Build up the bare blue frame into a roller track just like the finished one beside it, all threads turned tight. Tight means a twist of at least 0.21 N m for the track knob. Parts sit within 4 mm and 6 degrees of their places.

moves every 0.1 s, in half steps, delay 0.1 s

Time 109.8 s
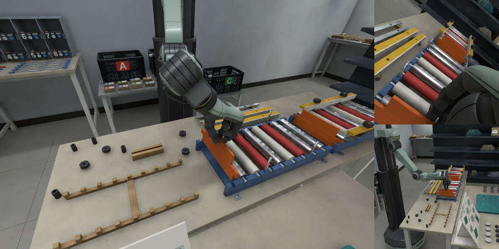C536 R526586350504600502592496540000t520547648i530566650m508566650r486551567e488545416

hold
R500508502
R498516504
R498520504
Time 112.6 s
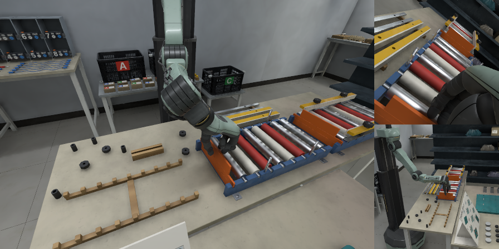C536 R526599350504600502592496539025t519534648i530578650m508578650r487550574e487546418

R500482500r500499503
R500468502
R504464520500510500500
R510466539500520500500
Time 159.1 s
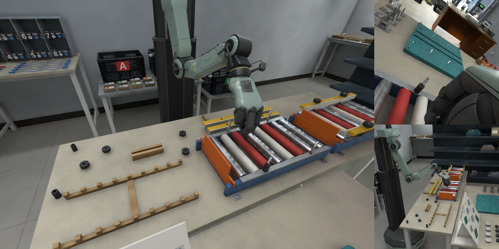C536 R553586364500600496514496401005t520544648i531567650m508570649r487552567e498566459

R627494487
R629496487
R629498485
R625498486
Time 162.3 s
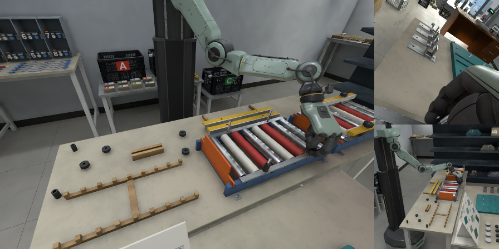C536 R612604359502600495515495401006t519543648i531567649m508569649r487552567e534545443

Rt501509498i499496499m500496499
Rt500503499i500499499m500499499
Rt500499500i500501500m500500499
Rm500501500
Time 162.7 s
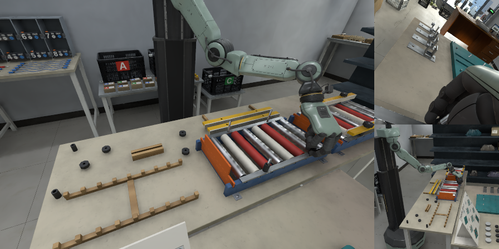C536 R612604359502600495515495401006t519543649i531567650m508570649r487552567e534545443

Rt500499500
Rt500499500i500501500m500501500
Rt500497500i500503500m500503500
Rt500493500i500509500m500508500r500498504
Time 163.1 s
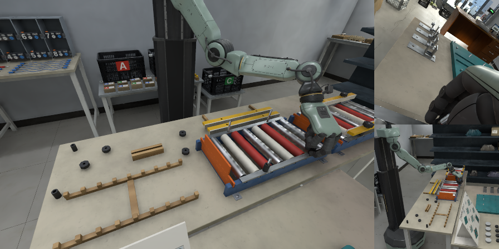C536 R612604359502600495515495401010t519541649i531569650m508571649r487552567e534545443

Rt500493500i500510500m500509501r500497507
Rm500506501r500497508
Rm500501501r500498507
Rm500499500r500499506
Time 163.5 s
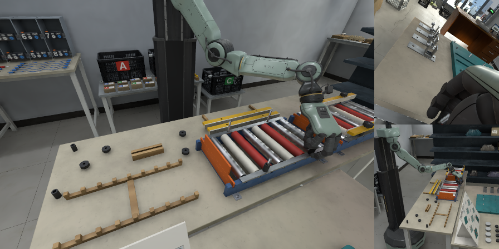C536 R612604359502600495515495401026t519534649i531578649m508580650r487549573e534545443

R500498500r500500504
R500486500
R500472500
R500460500
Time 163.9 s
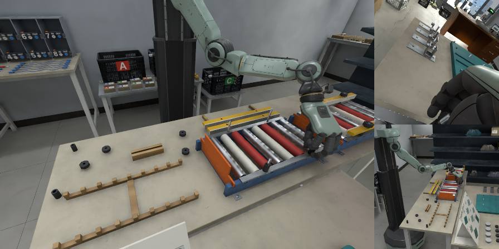C536 R612603359502600495515495401026t519534649i531579650m508579650r487548579e534545443

R500454500
R500454500
R494458499
R469468493500502502500
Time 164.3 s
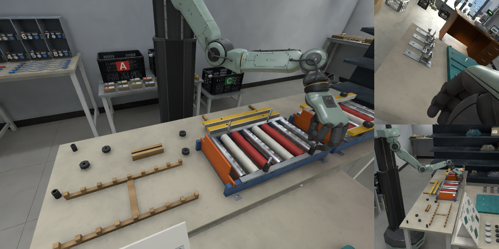C536 R612593359502600495515495401026t519534649i531579650m508579650r487548579e534545443

R439478488500504502500
R404490481500508500500
R379496476500510500500
R369500475500510500500
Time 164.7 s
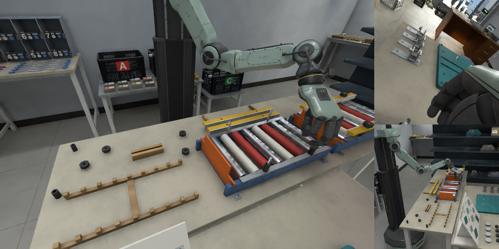C536 R600588356501600495511495401026t519534649i531579650m508579650r487548579e527550444

R369502475502510500500
R369504477502510502500
R371504477500510502500
R371506475500508502500
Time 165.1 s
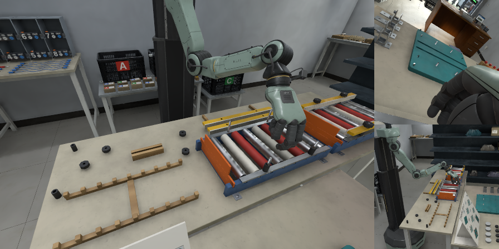C536 R571588351501600495504495400026t519534649i531579650m508579650r487548579e512558446

R369506475500508502500
R369506475500510502500
R371506475500510502500
R371506475500510502500
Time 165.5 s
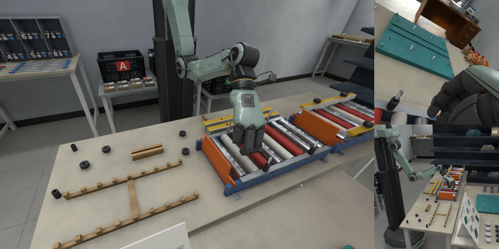C536 R543589345501600495498495400026t519534649i531579650m508579650r487548579e499563449

R371508477500510502500
R371508477500510502500
R371508475500510500500
R371510475500510500500
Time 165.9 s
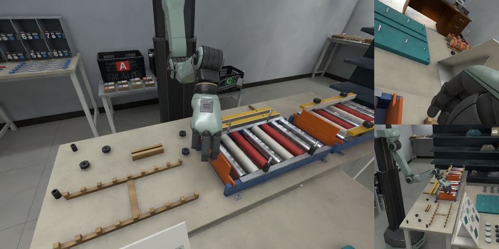C536 R514591340500600496490496401026t519534649i531579650m508579650r487548579e489565450

R371512477500510502500
R373512476500510502500
R373512474498510502500
R371512477498510502500
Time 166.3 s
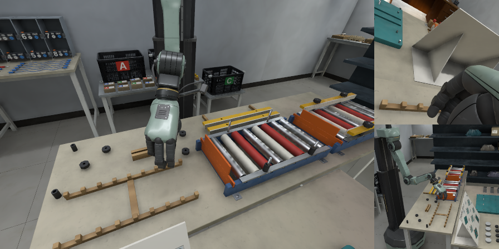C536 R486593334500600496483496401026t519534649i531579650m508579650r487548579e481565449

R371514477498510502500
R373516476500510502500
R373516474500510502500
R373518474498510502500
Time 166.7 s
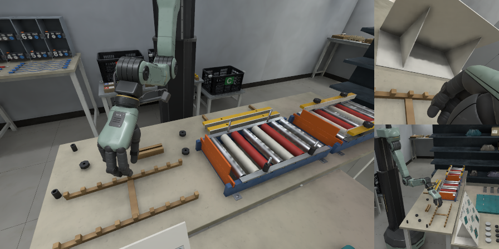C536 R457597329499600496476496403026t519534649i531579650m508579650r487548579e473563444

R371520477498510500500
R373522476500510500500
R375522476500508502500
R383526477498508502500
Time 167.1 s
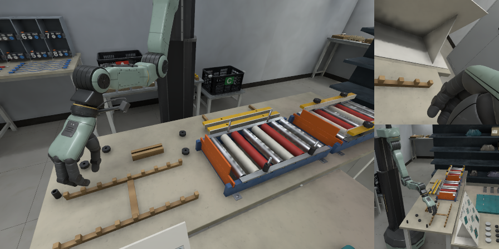C536 R429601324500600496469497405026t519534649i531579650m508579650r487549579e462558436

R398528480498508502500
R428528485498506502500
R457526490498504502500
R483516496
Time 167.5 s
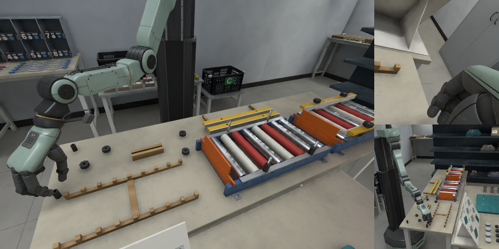C536 R407607319499600496464496407026t519534649i531579650m508579650r487549579e452550429

R498504498
hold
hold
R504510500
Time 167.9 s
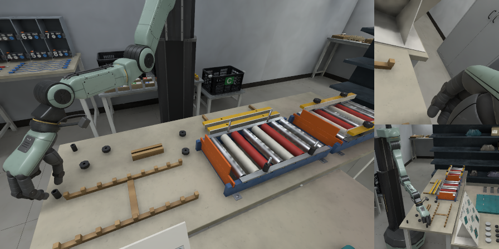C536 R404609319499600496464496407026t519534649i531579650m508579650r487549579e451549428

R504522502
R502530502500502500500
R502534500
R502528500
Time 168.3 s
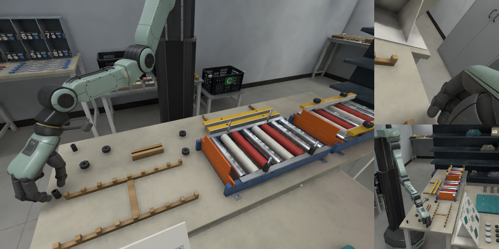C536 R405613319498600496463496407026t519534649i531579650m508579650r487549579e451549428

R500516500
R500506500
hold
hold
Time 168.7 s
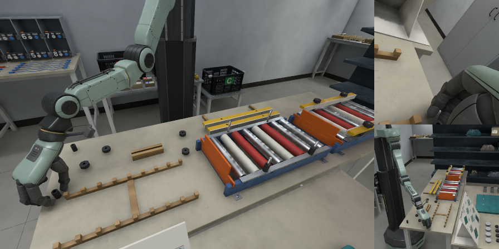C536 R405617319498600496463496407026t519534649i531579650m508579650r487549579e451549427

Rt501502500m500498500
Rt501505500i500496500m500495500
hold
Rt500505500m500495500
Rt500504500i500496500m500495500
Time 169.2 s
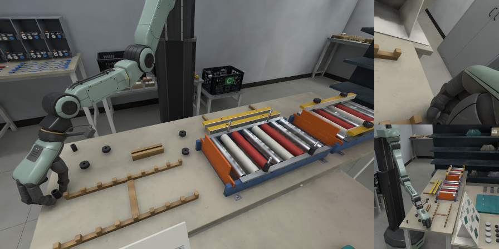C536 R405617319498600496463495407018t520538649i531576650m508574650r487549579e451549427

Rt500504500i500496500m500495500
Rt500504500i500496500m500495500
Rt499500500i500496500m500500499
Ri500496500m500501499
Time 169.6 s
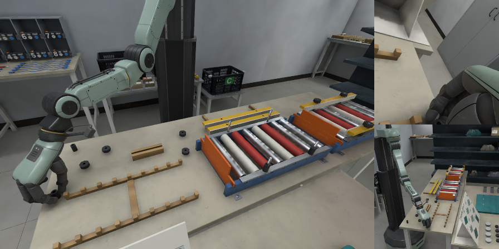C536 R405617319498600496463495407011t520541649i531572650m508570650r487549579e451549428

Ri500496500
Ri500496500
Ri500495500
Ri500495500
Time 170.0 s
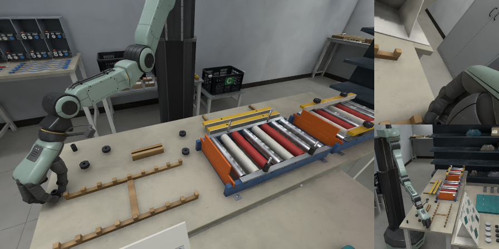C536 R405617319498600496463495407010t519540649i531567650m508571649r487549579e451549428

Rt501502500
Rt501506499i499499499m500499500
Rt501508498i499499499m500498499r500500496
hold
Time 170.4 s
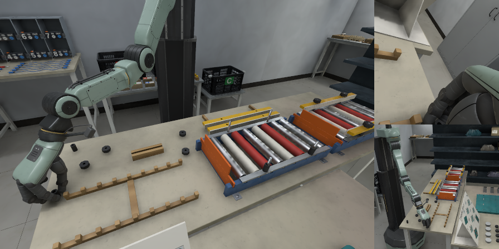C536 R405617319498600496463495407008t519541649i531565650m508571650r487549579e451549427

R500494500i499497499m500497499
R500486500t501507498i499496498m500496499r500500497
R500478500i499495498r500500497
R502474502r500500497
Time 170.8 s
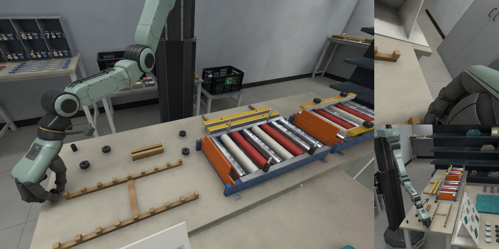C536 R405615319498600496463495407007t519543649i531565650m508571650r487549574e451549428

R511462507i499496499r500501497
R523452514502498500500t500508498r500501497
R547450526502496500500
R568456537500496500500t501510497m500495498r500501497
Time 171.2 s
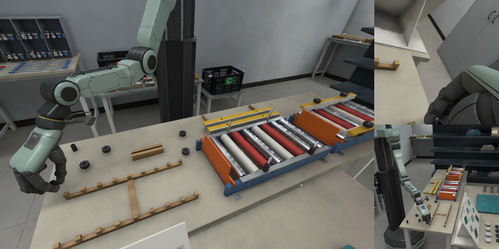C536 R408606321498600496464496407006t519543649i531565650m508571650r487550571e453552430

R587466550500494500500t501511497i498495498
R600472556502494500500t501511496m499494497r500501498
R608476558502494500500t501512496i498493497m499493497r500502499
R612478557502494498500
